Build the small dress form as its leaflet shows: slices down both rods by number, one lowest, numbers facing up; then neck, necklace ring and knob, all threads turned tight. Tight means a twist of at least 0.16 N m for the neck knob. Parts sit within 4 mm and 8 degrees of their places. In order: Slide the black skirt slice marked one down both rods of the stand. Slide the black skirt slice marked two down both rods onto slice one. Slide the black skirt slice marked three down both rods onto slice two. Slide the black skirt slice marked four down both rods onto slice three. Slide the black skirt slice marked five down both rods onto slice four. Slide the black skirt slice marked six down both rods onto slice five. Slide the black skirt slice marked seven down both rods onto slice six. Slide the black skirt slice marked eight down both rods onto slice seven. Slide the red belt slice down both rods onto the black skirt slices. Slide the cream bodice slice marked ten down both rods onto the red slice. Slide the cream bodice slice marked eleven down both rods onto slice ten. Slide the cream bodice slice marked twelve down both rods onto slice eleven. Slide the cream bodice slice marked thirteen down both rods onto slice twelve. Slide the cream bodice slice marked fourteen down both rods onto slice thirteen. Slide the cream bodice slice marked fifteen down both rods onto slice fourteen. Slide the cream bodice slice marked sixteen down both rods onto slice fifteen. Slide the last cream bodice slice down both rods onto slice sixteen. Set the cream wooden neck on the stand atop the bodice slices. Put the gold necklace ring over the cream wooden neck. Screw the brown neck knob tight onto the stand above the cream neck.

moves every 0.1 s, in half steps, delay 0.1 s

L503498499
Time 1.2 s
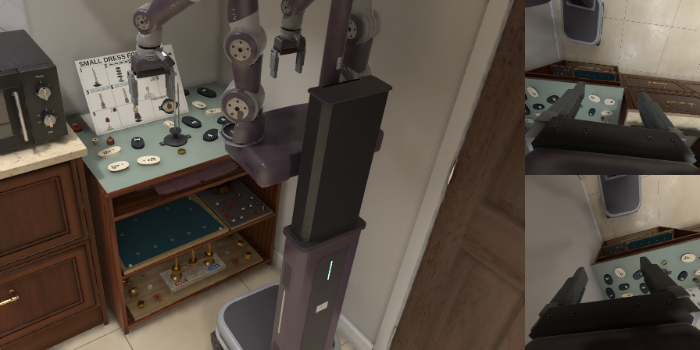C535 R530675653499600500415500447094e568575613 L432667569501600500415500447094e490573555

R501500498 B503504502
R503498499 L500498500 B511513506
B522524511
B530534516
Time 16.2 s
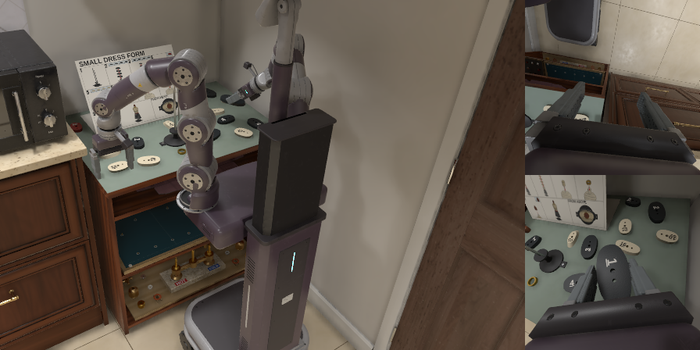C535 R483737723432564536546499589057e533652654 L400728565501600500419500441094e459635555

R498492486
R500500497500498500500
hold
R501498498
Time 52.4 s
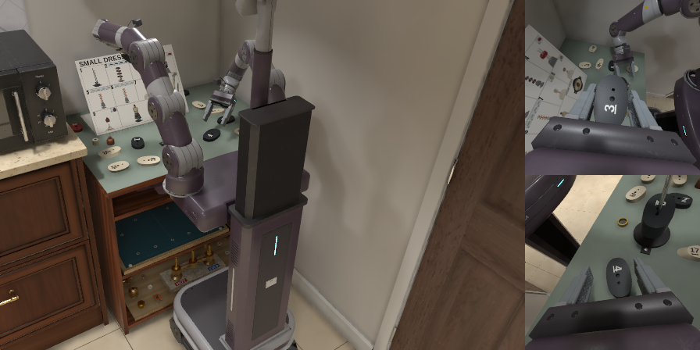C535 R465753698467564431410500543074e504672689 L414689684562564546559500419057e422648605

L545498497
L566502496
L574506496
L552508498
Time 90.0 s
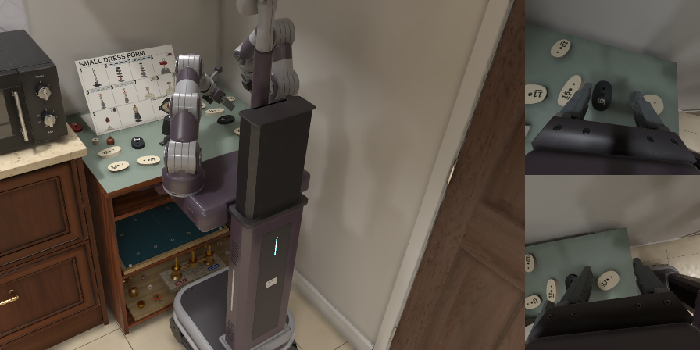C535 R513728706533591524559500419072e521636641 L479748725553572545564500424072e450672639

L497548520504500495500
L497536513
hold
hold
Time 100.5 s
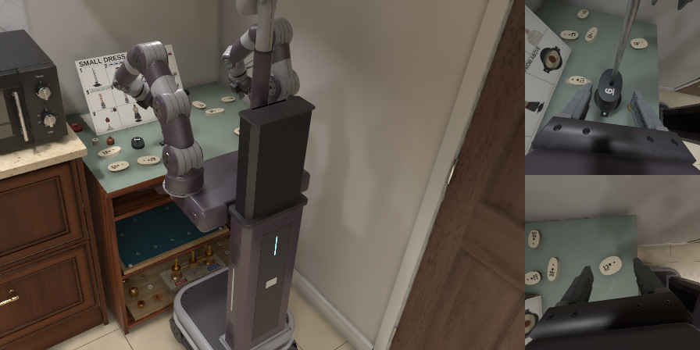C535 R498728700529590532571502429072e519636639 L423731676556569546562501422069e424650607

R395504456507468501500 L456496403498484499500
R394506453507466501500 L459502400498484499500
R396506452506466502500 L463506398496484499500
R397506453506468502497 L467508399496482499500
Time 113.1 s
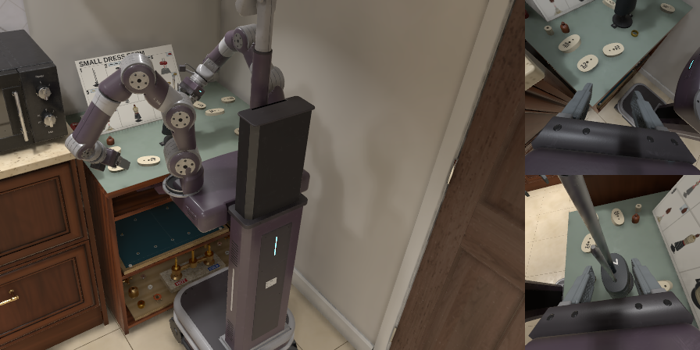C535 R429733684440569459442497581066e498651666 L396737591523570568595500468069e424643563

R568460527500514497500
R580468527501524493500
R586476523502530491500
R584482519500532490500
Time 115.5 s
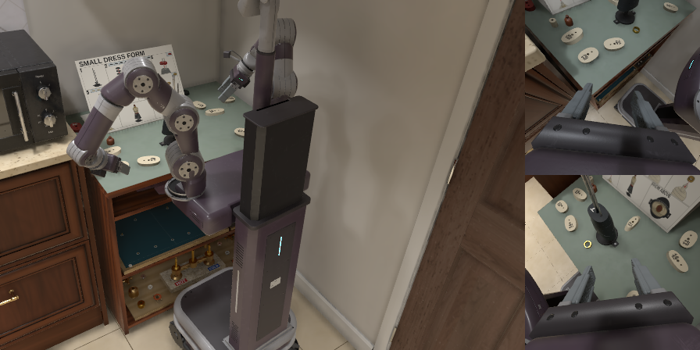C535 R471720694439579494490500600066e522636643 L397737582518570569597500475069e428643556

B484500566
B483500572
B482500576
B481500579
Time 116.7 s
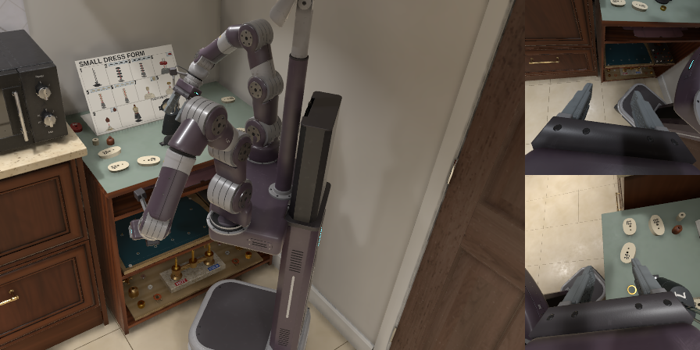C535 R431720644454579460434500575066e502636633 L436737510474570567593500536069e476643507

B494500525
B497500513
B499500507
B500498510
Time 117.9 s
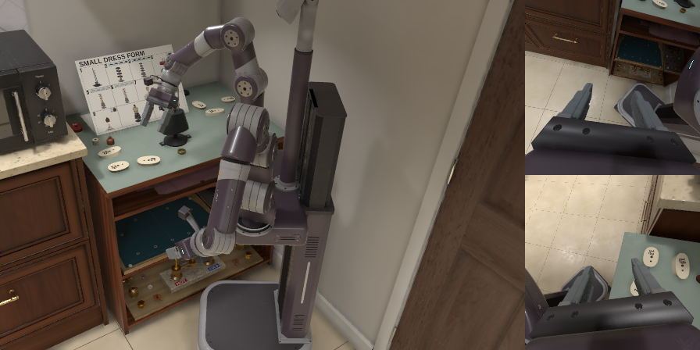C535 R415720621469579447414500550066e487636632 L463737495454570555577500564069e502643505

B502481579
B503481579
B503482577
B502483573
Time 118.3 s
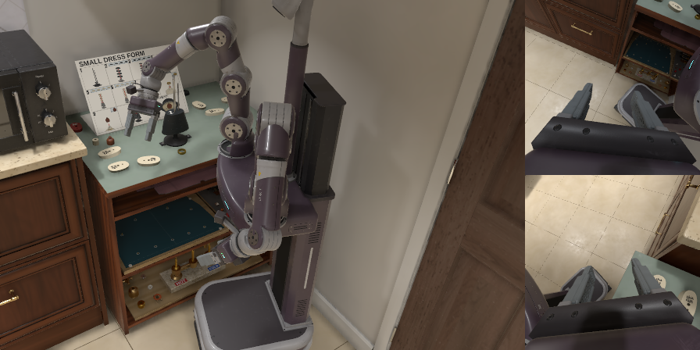C535 R407720603482579441404500529066e474636631 L483737492442570543560500580069e518643511

B502483568
B502485562
B501487554
B501490544
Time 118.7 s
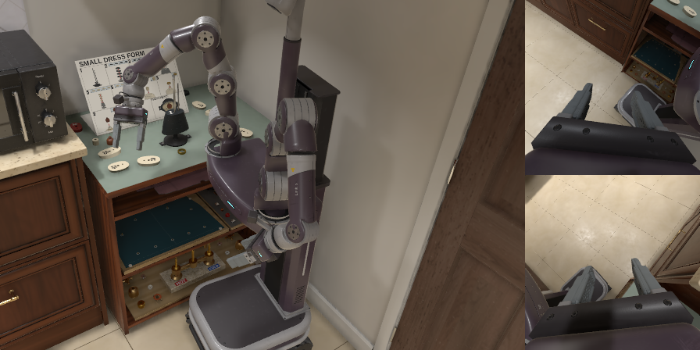C535 R403720587494579439400500509066e463636627 L500737493435570530542500591069e530643518

B501492533
B500495521
B500497510
hold
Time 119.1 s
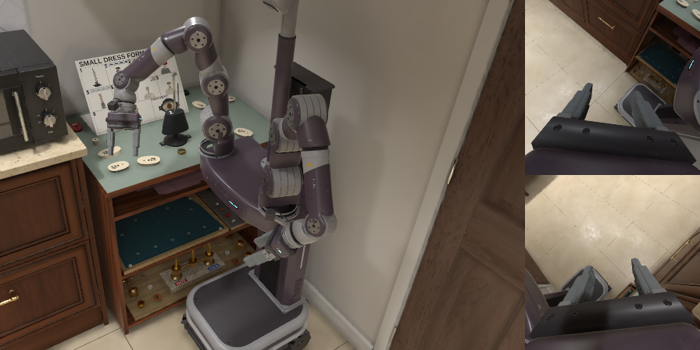C535 R402720578501579438400500498066e458636625 L508737495432570523533500594069e536643523

hold
B500500500
E489500
E467499
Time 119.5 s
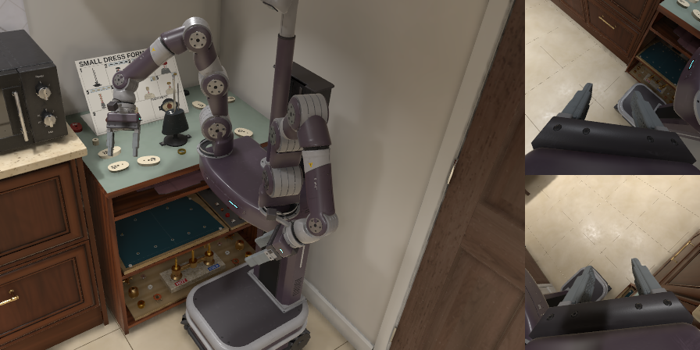C535 R402720577501579438400500498066e457636625 L509737495432570523532500595069e536643524

E437499
E405498
E377498
E355498
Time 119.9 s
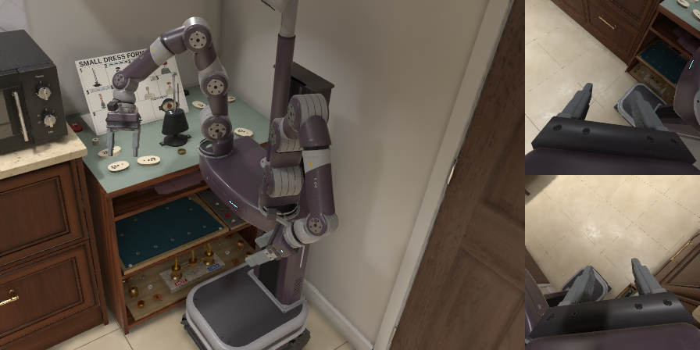C535 R402720577501579438400500498066e457636625 L509737495432570523532500595069e536643524

E343498
E340497
E347497
E362497
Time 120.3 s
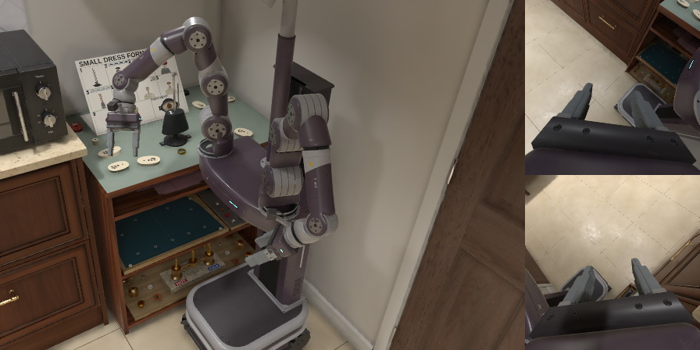C535 R402720577501579438400500498066e457636625 L509737495432570523532500595069e536643524

E386498
E416499
E450499
hold
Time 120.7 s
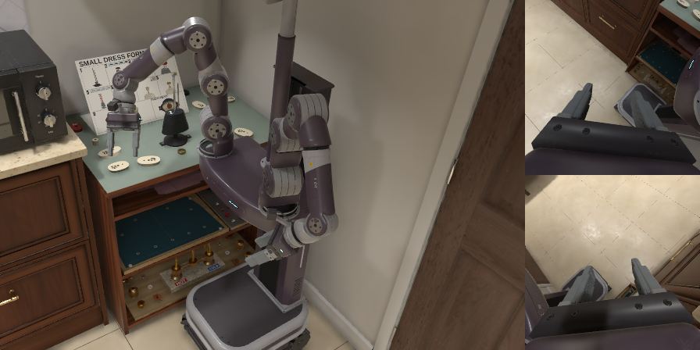C535 R402720577501579438400500498066e457636625 L509737495432570523532500595069e536643524

hold
hold
hold
hold
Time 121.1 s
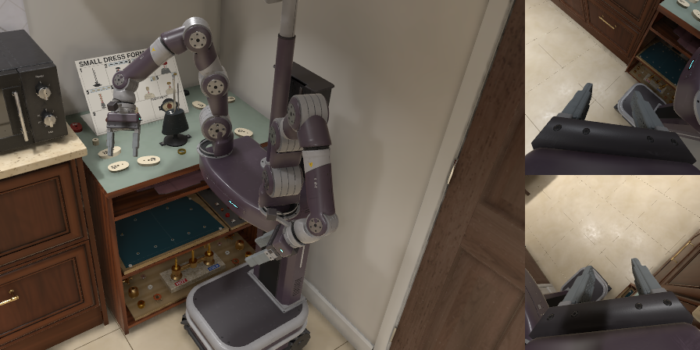C535 R402720577501579438400500498066e457636625 L509737495432570523532500595069e536643524

hold
R496500519501506499500
R493500540501514496500
R491500560501522496500
R487502575503528494500
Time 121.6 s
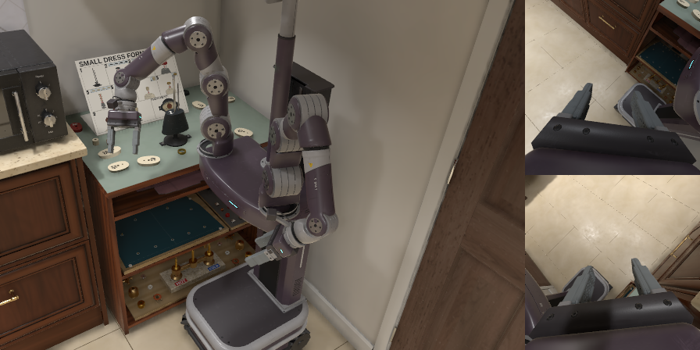C535 R401720583499579439400502505066e458636625 L509737495432570523532500595069e536643524

R486502588505532494500
R486504597505536494500
R485504601504536493500
R486504602504536493500
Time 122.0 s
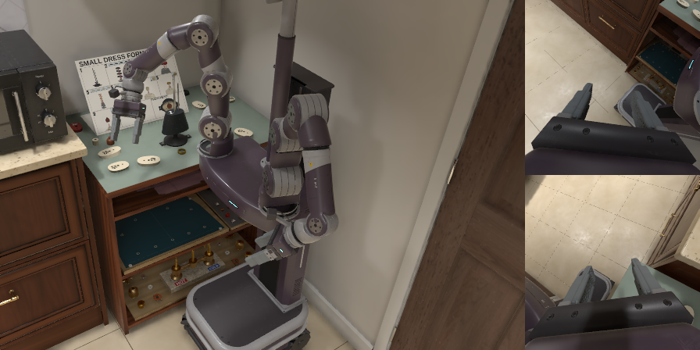C535 R398721602487580442405506529066e461635629 L509737495432570523532500595069e536643524

R486504602505536494500
R488504604507538493500
R492504605507538493500
R493504606505538494500
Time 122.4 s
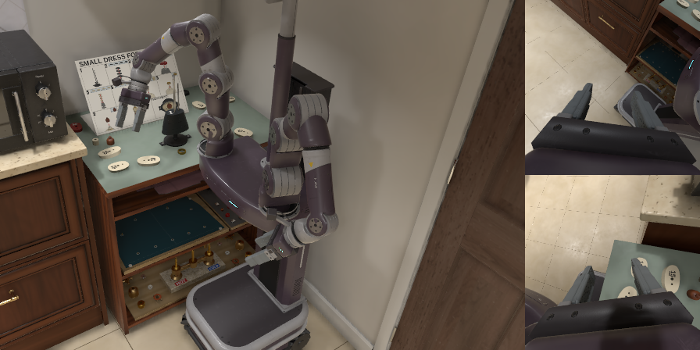C535 R396722625476583449416510554066e462636632 L509737495432570523532500595069e536643524

R495506608505538494500
R496506609505538494500
R499506612505538494500
R502504612505538494500
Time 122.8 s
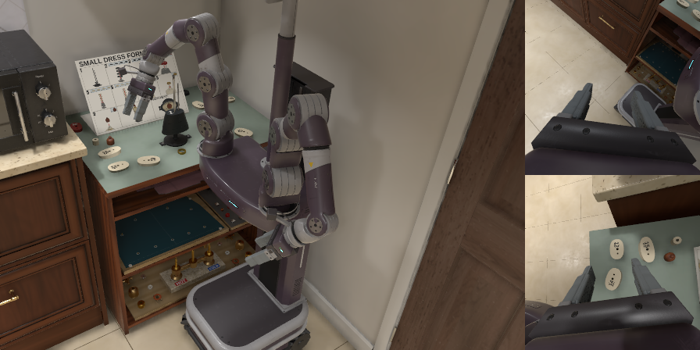C535 R395723648467585459435511575066e460636637 L509737495432570523532500595069e536643524

R506504610504536496500
R509506613506536497524
R514506614506538497500
R519506614506538497500
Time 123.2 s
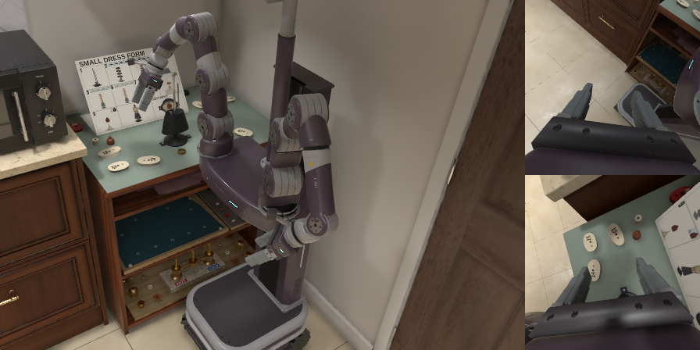C535 R397724672459586470457511590090e458638644 L509737496432570523532500595069e536643524

R525506611504536496500
R530506608504534496500
R536504605506534497500
R542504605506534500500
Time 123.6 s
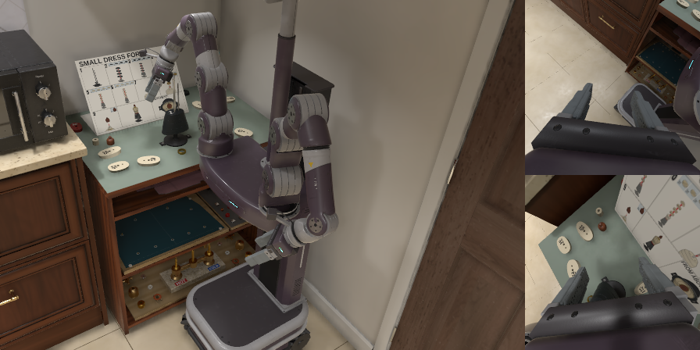C535 R403725695455588482482510598090e458640653 L509737496432570523532500595069e536643524

R544506605506534500500
R546506603504532498500
R548506600504532498500
R550508602506534500500
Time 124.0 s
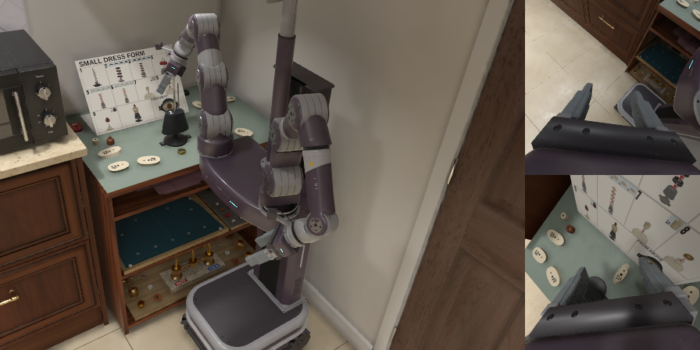C535 R413726717453588495506509599090e460643662 L509737496432570523532500595069e536643524

R550510599506534500500
R551510600506534500500
R550512602507534501500
R549514603507534501500
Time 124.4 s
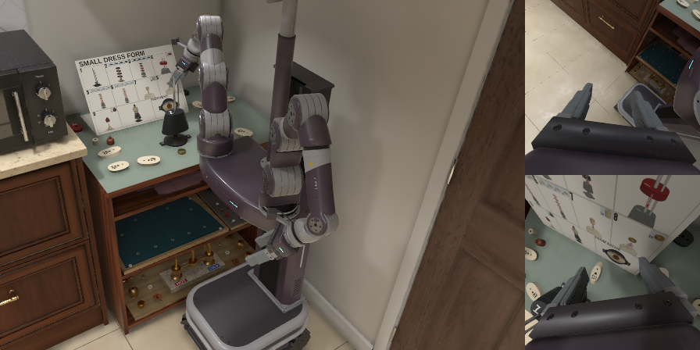C535 R424728739453588509530506595090e463648671 L509737496432570523532500595069e536643524

R547518605507536501500
R542520605509536503500
R533526605509536503500
R522534605511538502500
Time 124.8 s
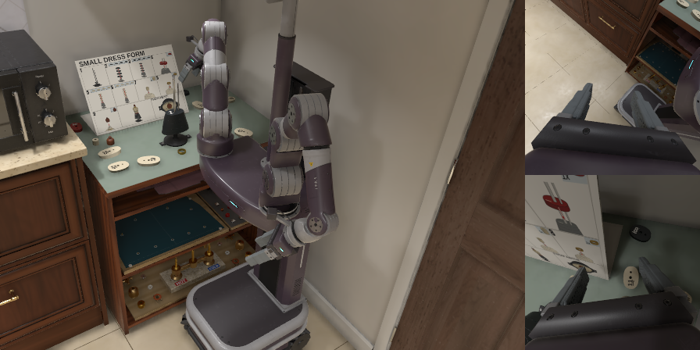C535 R433732761455586524552504585090e467656682 L509737496432570523532500595069e536643524

R508542603511538502500
R490548598513536504500
R464554585513536504500
R448556567511532505500
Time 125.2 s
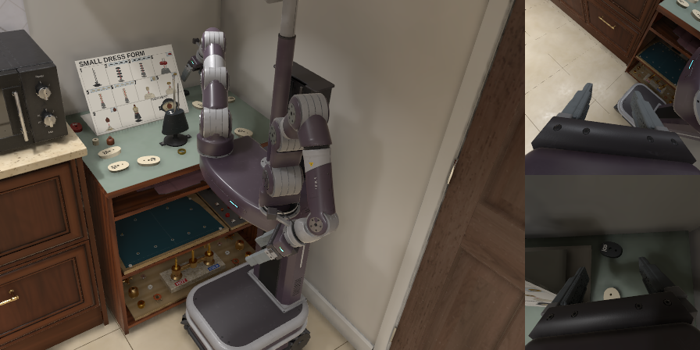C535 R434742782461583540573501569090e465669693 L509737496432570523532500595069e536643524

R452540540510522504500
R465526517509514503500
R470528505506510503500
R470538500504508501500
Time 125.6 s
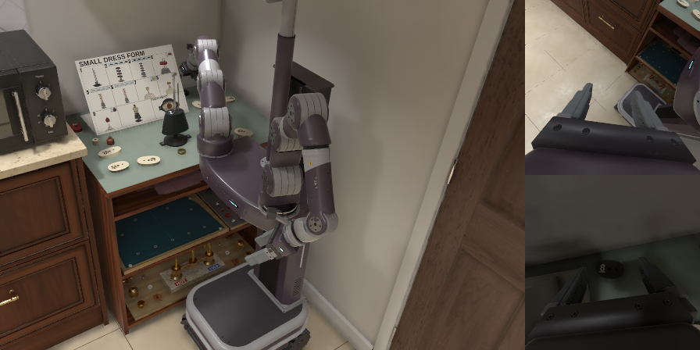C535 R425751790465580550582500557090e459679698 L509737496432570523532500595069e536643524

R479528499
hold
hold
hold
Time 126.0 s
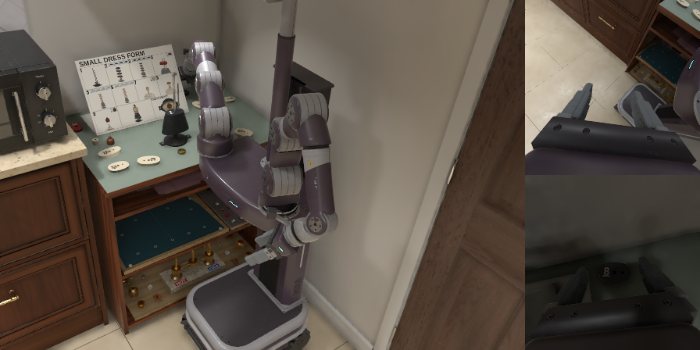C535 R421756790466579551584500555090e456682699 L508737496432570523532500595069e536643524

hold
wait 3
R500496494
hold
hold
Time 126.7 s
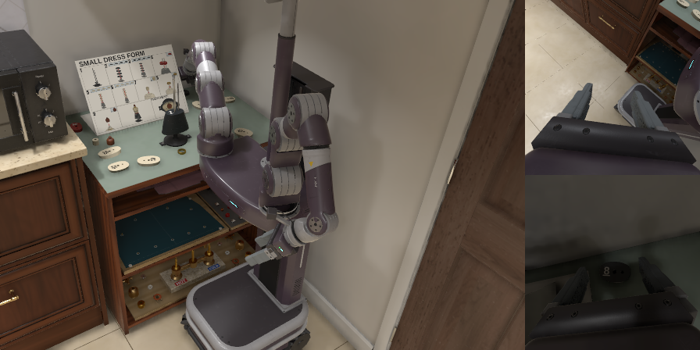C535 R421756790466579551584500555090e456682699 L509737496432570523532500595069e536643524

hold
R497514503
R495530506
R495538506
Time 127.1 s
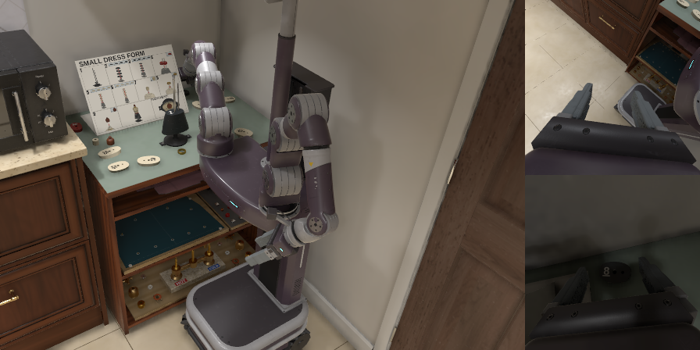C535 R421758790466579551584500555090e456683699 L509737496432570523532500595069e536643524

R495534506501502501500
R497526503
R499516499500500500500
R500506497
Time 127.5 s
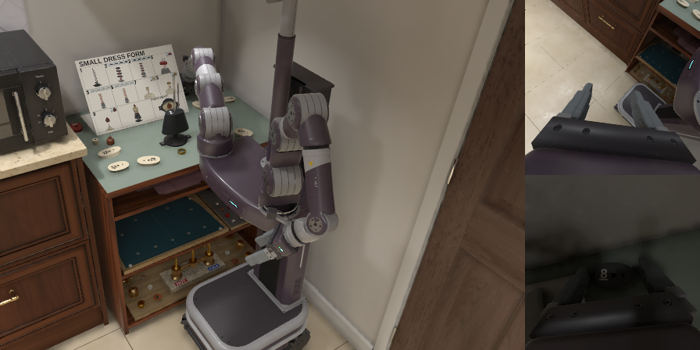C535 R420765792466579552584500554090e455689701 L509737496432570523532500595069e536643524

hold
hold
R500500497
R500502497
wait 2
R499500499499500501460
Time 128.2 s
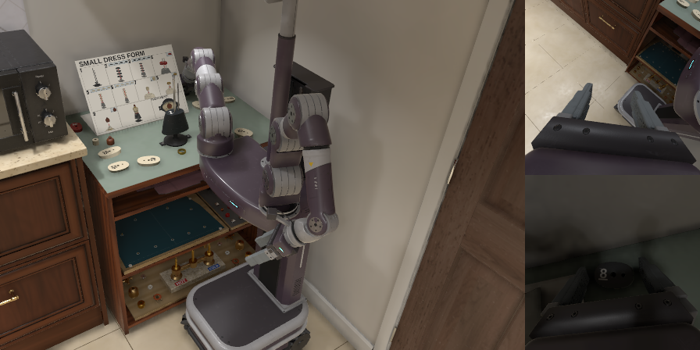C535 R420766792467579552584500555090e455690701 L509737496432570523532500595069e536643524

R499500499499500501460
R499500499500500500460
R500500497500500500490
R499502499500500500490
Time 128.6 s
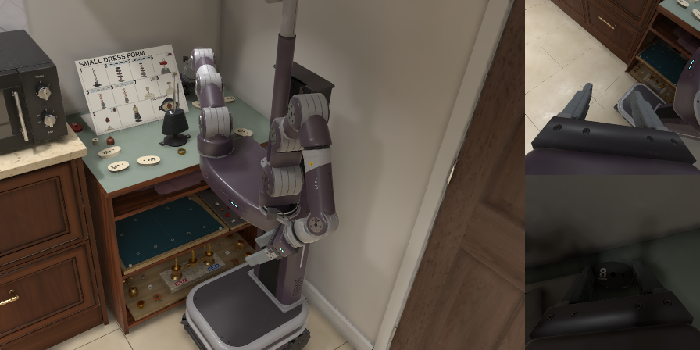C535 R420765792466579552584500555070e455690701 L509737496432570523532500595069e536643524

R499502499500500500490
hold
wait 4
R499482499
R504464498
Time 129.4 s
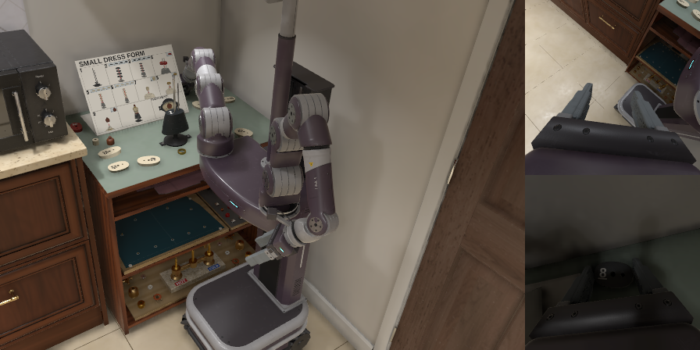C535 R420765792466579552584501555069e455690701 L509737496432570523532500595069e536643524

R525458499497498497490
R547456500497494497460
R535470497499494499460
R513488498500498497477
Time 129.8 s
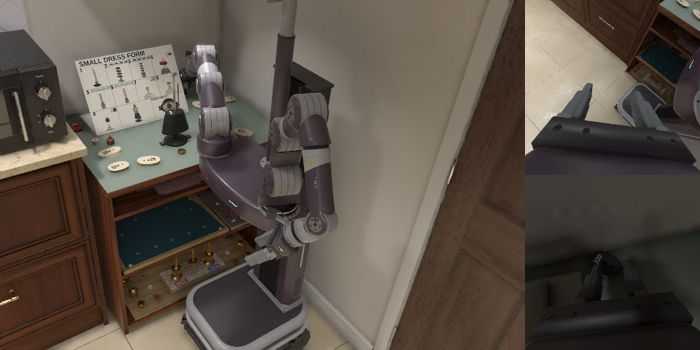C535 R425758792466580550583500556024e458685700 L508737496432570523532500595069e536643524

R500498497
R497498497500500500500
hold
hold
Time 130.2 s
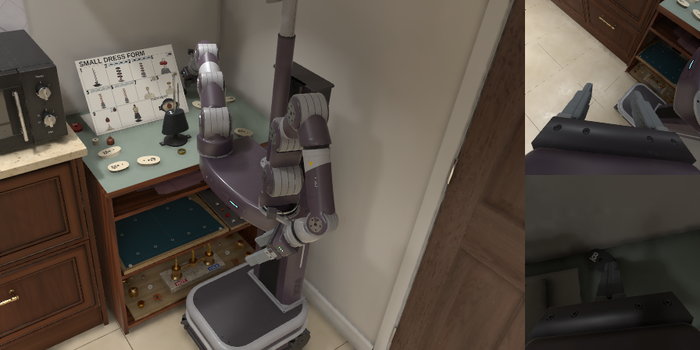C535 R427756792466580549582500557000e459684700 L509737496432570523532500595069e536643524

R508480494500498500540
R517462491501494501540
R521440481501490501540
R519426471501488501540
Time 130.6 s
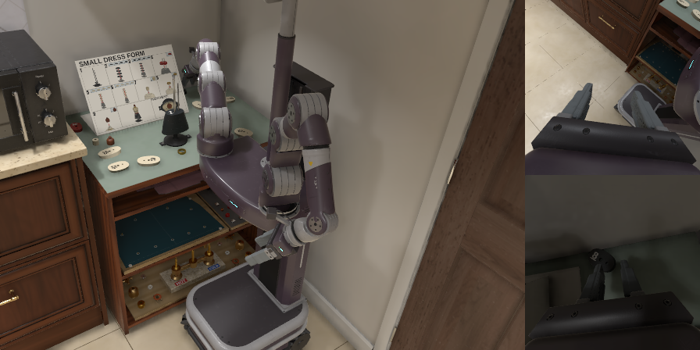C535 R429753791465580549581500559040e461681699 L509737496432570523532500595069e536643524

R516414463503486503534
R514410459502486504500
R510430466500488503500
R503456476501492501500
